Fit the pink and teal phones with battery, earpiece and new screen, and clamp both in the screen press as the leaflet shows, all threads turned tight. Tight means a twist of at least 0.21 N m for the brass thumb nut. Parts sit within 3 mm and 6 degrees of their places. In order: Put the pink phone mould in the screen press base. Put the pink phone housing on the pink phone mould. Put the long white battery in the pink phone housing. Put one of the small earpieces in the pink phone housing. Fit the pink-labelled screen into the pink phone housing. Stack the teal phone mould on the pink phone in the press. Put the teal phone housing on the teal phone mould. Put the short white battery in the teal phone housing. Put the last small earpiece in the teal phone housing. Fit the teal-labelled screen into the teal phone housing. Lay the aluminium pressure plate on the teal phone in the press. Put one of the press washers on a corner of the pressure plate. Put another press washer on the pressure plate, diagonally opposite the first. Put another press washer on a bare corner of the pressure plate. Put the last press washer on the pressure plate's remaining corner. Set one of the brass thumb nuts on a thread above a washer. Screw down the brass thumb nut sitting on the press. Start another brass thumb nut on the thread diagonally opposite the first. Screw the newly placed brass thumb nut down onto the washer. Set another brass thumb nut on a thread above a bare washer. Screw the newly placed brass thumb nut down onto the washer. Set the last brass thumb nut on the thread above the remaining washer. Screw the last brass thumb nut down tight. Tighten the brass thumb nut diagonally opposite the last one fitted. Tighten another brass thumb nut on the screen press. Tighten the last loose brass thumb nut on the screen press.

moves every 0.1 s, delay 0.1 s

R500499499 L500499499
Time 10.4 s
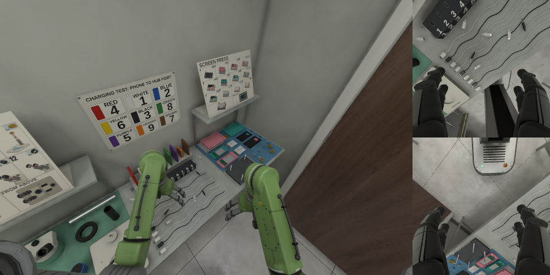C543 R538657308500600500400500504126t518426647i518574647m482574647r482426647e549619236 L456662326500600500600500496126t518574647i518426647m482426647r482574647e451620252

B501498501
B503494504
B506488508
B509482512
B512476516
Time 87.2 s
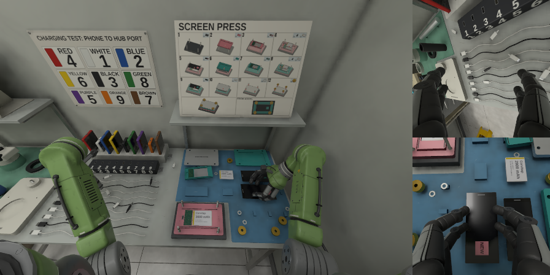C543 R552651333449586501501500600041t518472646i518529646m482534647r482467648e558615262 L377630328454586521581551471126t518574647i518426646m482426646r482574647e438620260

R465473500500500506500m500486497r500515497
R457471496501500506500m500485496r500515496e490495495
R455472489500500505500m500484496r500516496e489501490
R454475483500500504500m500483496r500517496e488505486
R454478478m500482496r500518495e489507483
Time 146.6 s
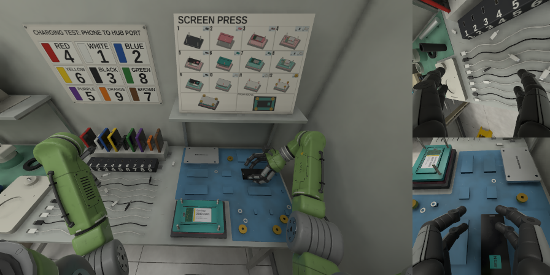C543 R553643349432573500501501600052t518466647i518534647m482535647r482465647e567606280 L377627328454586521581551471126t518574647i518426646m482426646r482574647e439617260

R509508508
R503505502
R501502500
hold
hold
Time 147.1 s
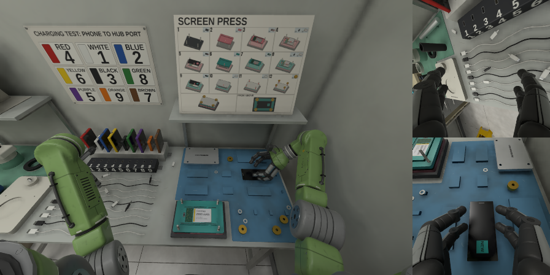C543 R557646353433574501501500600052t518466647i518534647m482535647r482465647e569607282 L377627328454586521581551471126t518574647i518426646m482426646r482574647e439617260

hold
hold
hold
R499499499
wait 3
R500502499
R500505499
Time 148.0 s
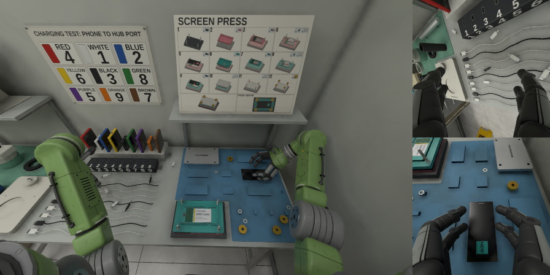C543 R556646353433574501502500600052t518466647i518534647m482535647r482465647e568607282 L377627328454586521581551471126t518574647i518426646m482426646r482574647e439617260

R499507499
R499508499
R500507499
R500505499
R500502499
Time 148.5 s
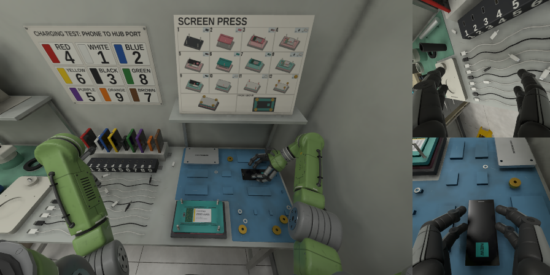C543 R556650353433574501501500600052t518466647i518534647m482535647r482465647e568609282 L377627328454586521581551471126t518574647i518426646m482426646r482574647e439617260

hold
hold
Rt500505500i500495500m500495500r500505500
R500500499
Rt500505500i500495500m500495500r500505500
Rt500505500i500495500m500495500r500505500
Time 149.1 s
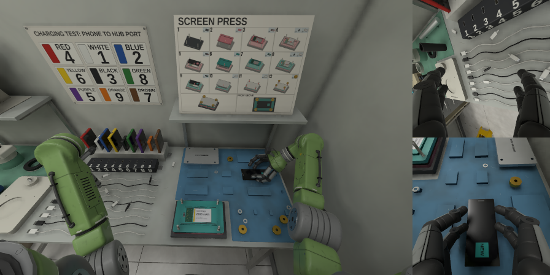C543 R556651354433574501502500600045t518470647i518531647m482533647r482467647e568610282 L377627328454586521581551471126t518574647i518426646m482426646r482574647e439617260

Rm500495500r500505500
Rm500495500r500505500
Rt500502499i500497499m500496499r500504499
Rt500507498i500490497m500488497r500512497
Rt500512496i500482494m500480494r500520494
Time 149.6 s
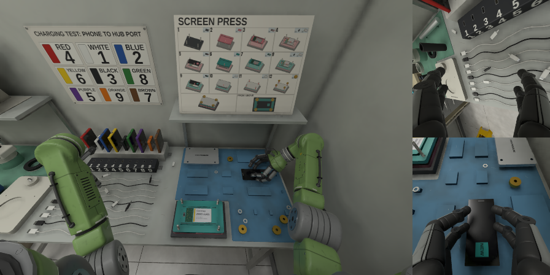C543 R556651354433574501502500600032t518476646i518524646m482531647r482469647e568609282 L377627328454586521581551471126t518574647i518426646m482426646r482574647e439617260

Rt500513496i500481494m500476493r500524493
Rt500494502i500508503m500494500r500506500
Rm500493500r500507500
Rm500492500r500508500
R500499499t500496501m500491499r500509499
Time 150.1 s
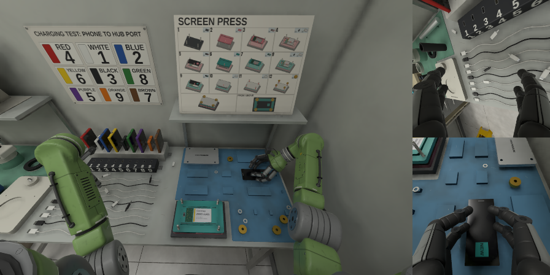C543 R556650354433574501502500600032t518475646i518524647m482531647r482469648e568609282 L377627328454586521581551471126t518574647i518426646m482426646r482574647e439617260

R499496498500499500500i500502500
R495490495m500489498r500510498
R488483490r500511498
R477479483500500499500m500488497r500512497
R466478475m500487497r500513497
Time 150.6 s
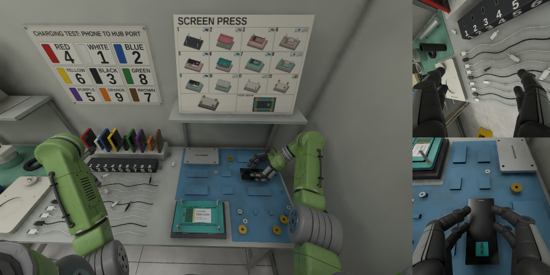C543 R551645350434575501501500600035t518474647i518526647m482531648r482469648e565607277 L377627328453586521581551471126t518574647i518426646m482426646r482574647e438617260

R459478469500500499500m500486497r500514497e478501469
R457478465m500485496r500515496
R457480464499500499500m500484496r500516496
R458481463m500483495r500517495
R457484463499499500500m500482495
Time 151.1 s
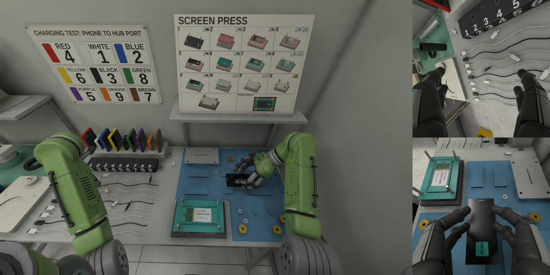C543 R530634332436577502503499600035t518474647i518526647m482531648r482469648e554611260 L377626328454586521581551471126t518574647i518426646m482426646r482574647e439617261

R457485462m500481495r500518495
R457488461499499500500m500480494r500519494
R457491461r500520494
R455496463500499501500m500479494r500521494
R454503466500499502500m500478493r500522493
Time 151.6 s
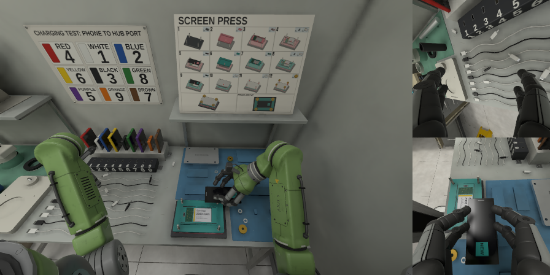C543 R507628313437577502502499600035t518474647i518526647m482531648r482469648e549617245 L377626328454586521581551471126t518574647i518426646m482426646r482574647e439617261

R457512472499499503500m500477493r500523493
R463520480499500504500m500476492r500524492
R474521488m500475492
R486516494500500502500r500525491
R495509498m500474491r500526491
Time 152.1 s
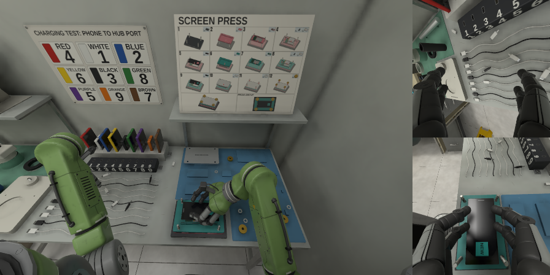C543 R490636304434575502502500600035t518474647i518526647m482531648r482469648e549627238 L377626328454586521581551471126t518574647i518426646m482426646r482574647e439617261

R499505499m500473490r500527490
R500502498500500501500m500472490r500528490
Rm500471490
Rm500470489r500529489
Rr500530489
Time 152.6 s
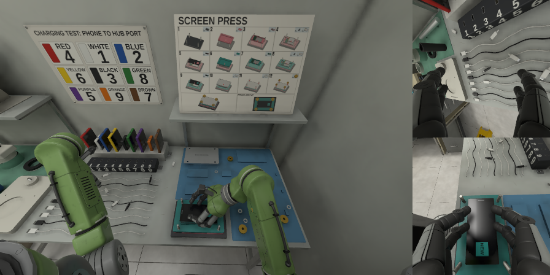C543 R490638304433574502502500600035t518474647i518526647m482531648r482469647e549627237 L377626328454586521581551471126t518574647i518426646m482426646r482574647e439617261

Rm500469488r500531488
Rm500468488r500532488
Rm500467487r500533487
R500500499500500498500
R500500499499500495500m500466486r500534486
R499501499499500493500m500465486r500535486
R499501499499500492500m500464485r500536485
R499501499499500493500
R500501499499500496500m500463485r500537485
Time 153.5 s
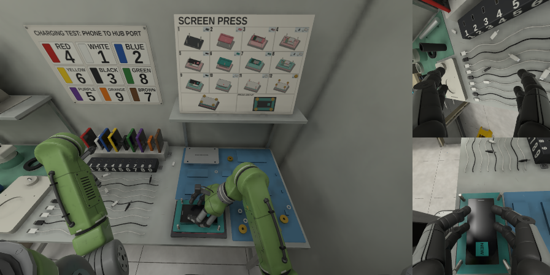C543 R490639304441581500502501600035t518474647i518526647m482531648r482469647e548625240 L377627328454586521581551471126t518574647i518426646m482426646r482574647e439617261

R500502499500500498500m500463484r500537484
Rm500462484r500538484
R501500499500500500500
R501499499m500461484r500539484
Rm500461483r500540483
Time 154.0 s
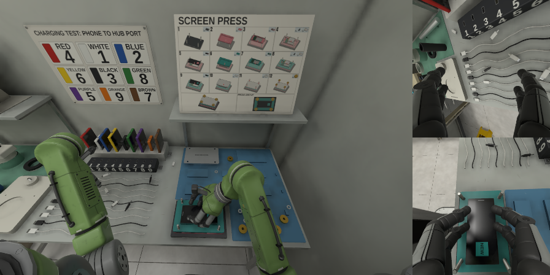C543 R490640304444583500502502600035t518474647i518526647m482531648r482469647e548625241 L377626328454586521581551471126t518574647i518426646m482426646r482574647e439617261

Rm500460483
Rr500541483
Rm500459483
R500500498
R500501498
R500504498
R500505499
R499503501
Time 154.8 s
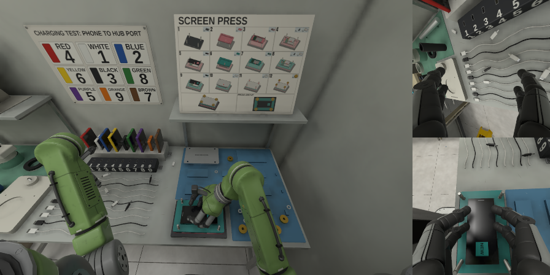C543 R489641304444583500502502600035t518474647i518526647m482531648r482469648e548625240 L377626328454586521581551471126t518574647i518426646m482426646r482574647e439617261

R499501501500500501500
R500501499502500503500
R501501498503500504500
R501501497
R501500498502500501500
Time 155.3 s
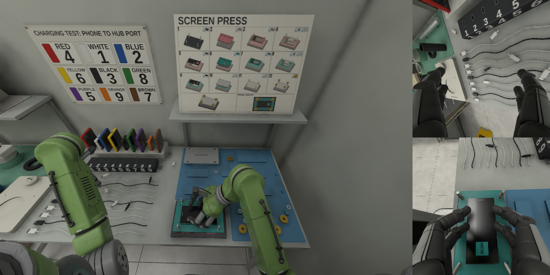C543 R489642304441580502502500600035t518474647i518526647m482531648r482469648e549627239 L377626328454586521581551471126t518574647i518426646m482426646r482574647e439617261

hold
hold
R501498499
R501497499
R500496500498500497500
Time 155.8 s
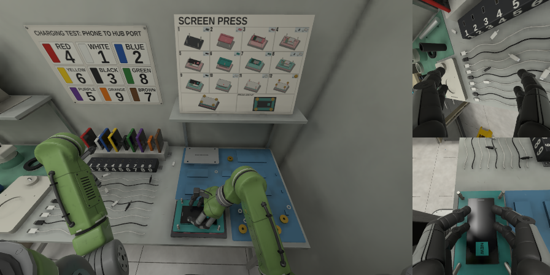C543 R490641304440580502502498600035t518474647i518526647m482531648r482469648e549627238 L377627328454586521581551471126t518574647i518426646m482426646r482574647e439617261

R499496500497500494500
hold
hold
hold
hold
hold
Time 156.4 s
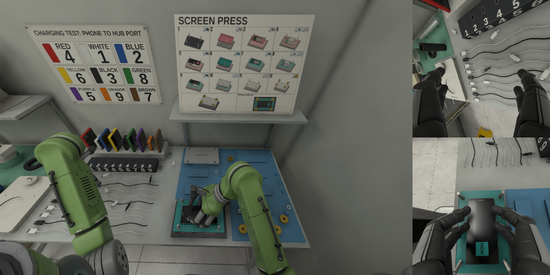C543 R489640304445583500502501600035t518474647i518526647m482531648r482469648e548625241 L377626328454586521581551471126t518574647i518426646m482426646r482574647e439617261

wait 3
R501500500
R502500500499500500500
R501501501499500501500
Re499512505
R500501500501501501500
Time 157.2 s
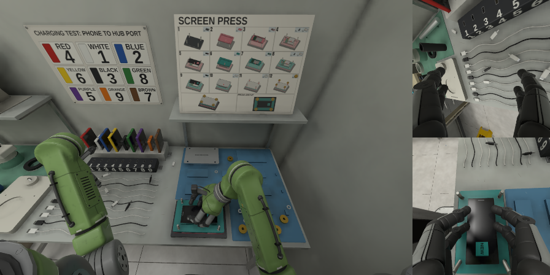C543 R489641305444583499502502600035t518474647i518526647m482531648r482469648e548626241 L377626328454586521581551471126t518574647i518426646m482426646r482574647e439617261

R501501499501501501500
R501501499502500502500
R501501499503500502500
R501501498502500502500
hold
